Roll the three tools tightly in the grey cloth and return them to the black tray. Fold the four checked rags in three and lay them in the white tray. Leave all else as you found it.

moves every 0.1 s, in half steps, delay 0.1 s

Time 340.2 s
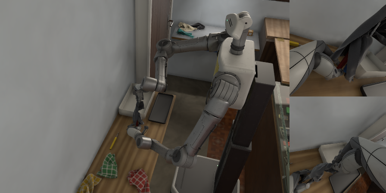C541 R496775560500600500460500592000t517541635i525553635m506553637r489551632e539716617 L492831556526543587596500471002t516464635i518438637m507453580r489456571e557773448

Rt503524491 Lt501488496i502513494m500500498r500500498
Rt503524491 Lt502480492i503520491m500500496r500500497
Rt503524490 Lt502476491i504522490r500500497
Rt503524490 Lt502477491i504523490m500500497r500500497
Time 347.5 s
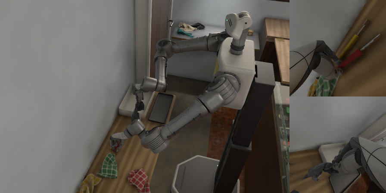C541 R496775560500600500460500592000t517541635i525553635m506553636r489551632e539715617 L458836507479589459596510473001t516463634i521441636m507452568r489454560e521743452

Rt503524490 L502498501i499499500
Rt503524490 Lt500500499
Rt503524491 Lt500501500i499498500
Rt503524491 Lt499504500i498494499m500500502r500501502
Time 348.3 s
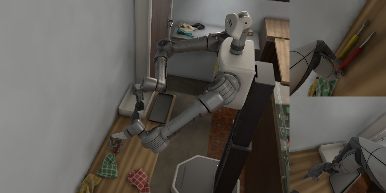C541 R496775560500600500460500592000t517541635i525553635m506553636r489551632e539715617 L458836507479589459596510473010t515469634i516432635m507452571r489455565e521744452

Rt503524491 Li500501500m499500506
Rt503524491
Rt503524491
Rt503524490 Lm500500501
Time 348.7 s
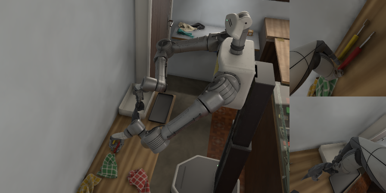C541 R496775560500600500460500592000t517541635i525553635m506553636r489551632e539715617 L458836507479589459596510473007t516466634i517432636m506453579r489456571e521744452

Rt503524490 L504492499502500499500t499503500i499497500
Rt503524490 L505476497506502498500e493480483
Rt503524491 L507462494511502495500e492468469
Rt503524491 L508458492515502494500e496466460
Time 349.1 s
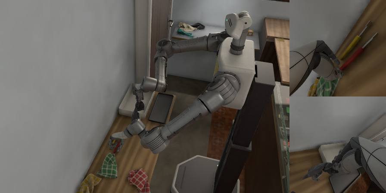C541 R496775560500600500460500592000t517541635i525553635m506553636r489551632e539715617 L459833507479590462595510472011t515469634i516431636m507453580r489456571e520742450

Rt503524491 L513464493518502491500i500499500
Rt503524490 L513476494520502491500
Rt503524490 L514484496520502491500
Rt503524490 L515488500522502490500
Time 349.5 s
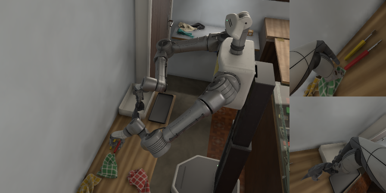C541 R496775560500600500460500592000t517541635i525553635m506553636r489551632e539716617 L461827506485596475596508472011t515469634i516430636m507453580r489456571e521735441

Rt503524491 L518488504524502489500
Rt503524491 L520488505526502489500
Rt503524491 L520490505527502487500
Rt503524490 L520492507529502486500
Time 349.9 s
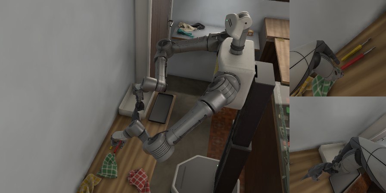C541 R496775560500600500460500592000t517541635i525553635m506553636r489551632e539716618 L465825507493600493596505472011t515469634i516430636m507453580r489456571e524733433

Rt503524490 L521492509530500488500e516496475
Rt503524490 L521494509530500488500e517498477
Rt503524491 L521494511530500488500
Rt503524491 L524498512530500488500
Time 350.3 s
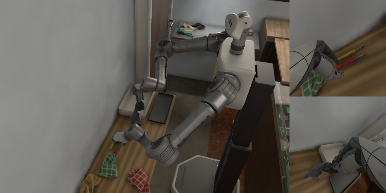C541 R496775560500600500460500592000t517541635i525553635m506553636r489551632e539715618 L469824510503599515596502472011t515469634i516430636m507453580r489456571e528731427

Rt503524491 L522498513532500489500
Rt503524490 L522498513530500490500
Rt503524490 L522500513531500492500
Rt503524490 L523502517533500491500
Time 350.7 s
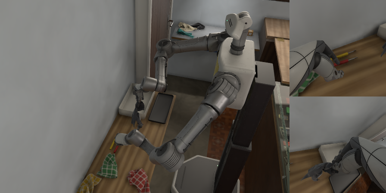C541 R496775560500600500460500592000t517541635i525553635m506553636r489551632e539716618 L474824513511592537596500472011t515469634i516430636m507453580r489456571e534735422

Rt503524491 L524506521533500491500
Rt503524491 L526508526535500491500
Rt503524491 L529510530537500490500
Rt503524490 L529512532537500490500
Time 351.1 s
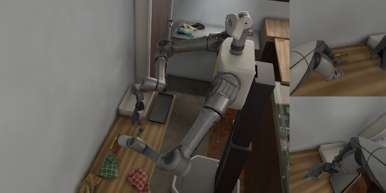C541 R496775560500600500460500592000t517541635i525553635m506553636r489551632e539716618 L479825519518578559596500471011t515469634i516430636m507453580r489456571e543745421

Rt503524490 L530514534537500490500
Rt503524490 L528514534537498490500
Rt503524491 L528514534533498491500
Rt503524491 L525512531529500492500
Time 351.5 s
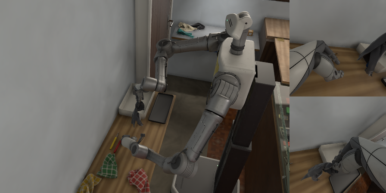C541 R496775560500600500460500592000t517541635i525553635m506553636r489551632e539716618 L485827527523558578596500472011t515469634i516430636m507453580r489456571e552757425

Rt503524491 L519510526523500494500
Rt503524490 L516508521517498495500
Rt503524490 L512504513512498497500
Rt503524490 L506500507506500498500
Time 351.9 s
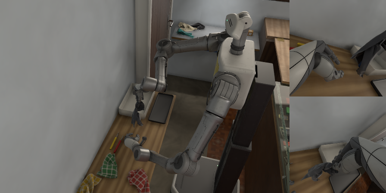C541 R496775560500600500460500592000t517541635i525553635m506553636r489551632e539716618 L489829532525543586596500472011t515469634i516430636m507453580r489456571e556764431

Rt503524491 L503498503
Rt503524491
Rt503524491
Rt503524490
Rt503524490
Rt503524490
Rt503524491
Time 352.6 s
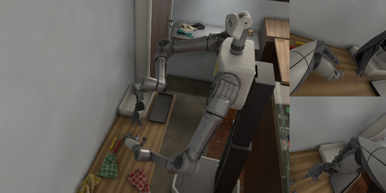C541 R496775560500600500460500592000t517541635i525553635m506553636r489551632e539716618 L489829532526542587596500472011t515469634i516430636m507453580r489456571e557765432

Rt503524491
Rt503524491 L499500511502500499500
Rt503524490 L494502524508500498500
Rt503524490 L491504537512500497500
Rt503524490 L491506544512500497500
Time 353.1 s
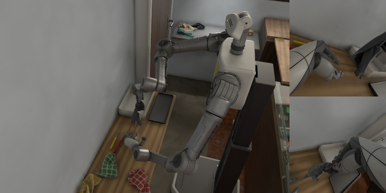C541 R496775560500600500460500592000t517541635i525553635m506553636r489551632e539716618 L488830536526538589596500472011t515469634i516430636m507453580r489456571e556766435

Rt503524490 L493504543510500497500
Rt503524491 L499502542508500498500
Rt503524491 L504500538
Rt503524491 L509498535
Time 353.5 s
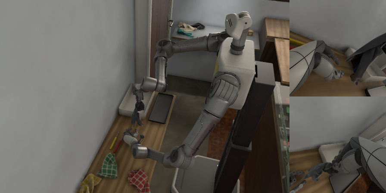C541 R496775560500600500460500592000t517541635i525553635m506553636r489551632e539716617 L487831545527531591596500471011t515469634i516430636m507453580r489456571e553769444

Rt503524490 L513496534
Rt503524490 L513498534
Rt503524490 L512498528
Rt503524491 L508496521
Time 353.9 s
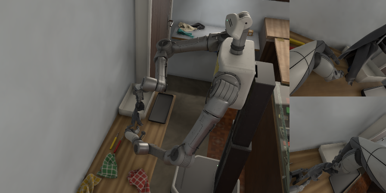C541 R496775560500600500460500592000t517541635i525553635m506553636r489551632e539716617 L489831552527531591596500471011t515469634i516430636m507453580r489456571e554772448

Rt503524491 L509496512
Rt503524491 L514496505
Rt503524490 L520496499
Rt503524490 L524496496
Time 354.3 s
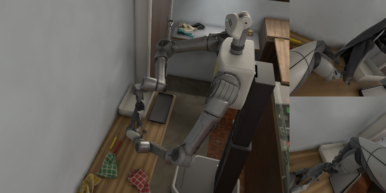C541 R496775560500600500460500592000t517541635i525553635m506553636r489551632e539716617 L491830554527531591596500471011t515469634i516430636m507453580r489456571e555773449

Rt503524490 L522496496
Rt503524491 L518496497502500499500
Rt503524491 L512494499
Rt503524491 L508490500
